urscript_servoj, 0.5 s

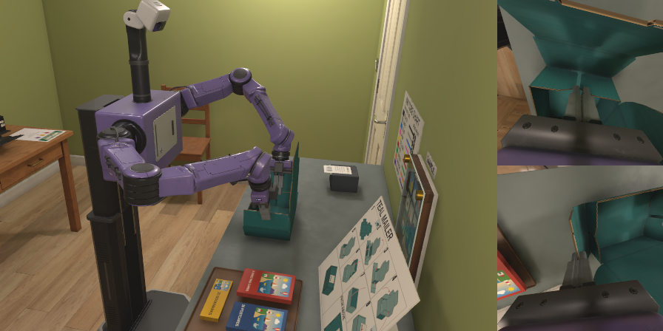R joints 91 55 87 104 -61 -85 73, 526 -181 125, 13 25 -96, -2 97 25, 2. L joints 113 30 49 94 -42 -58 -28, 526 97 73, 1 -26 -96, 100 2 0, 6. Torso joints 773. Base. Camera 694 -1317 795, -18 90 -40, 98 21 2
servoj([1.5817, 0.9562, 1.5209, 1.8188, -1.0727, -1.4893, 1.2794]) # right
rq_move(250) # right
servoj([1.9702, 0.5263, 0.8627, 1.6429, -0.7402, -1.0167, -0.4935]) # left
rq_move(240) # left
set_torso([0.773])
set_base([0.000, 0.000, 0.0000])

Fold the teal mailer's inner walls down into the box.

servoj([1.4833, 1.0767, 1.5629, 1.7954, -1.0023, -1.3412, 1.0366]) # right
rq_move(133) # right
servoj([1.9564, 0.5196, 0.8597, 1.6311, -0.7429, -1.0107, -0.4956]) # left
rq_move(232) # left
set_base([0.000, 0.000, 0.0002])
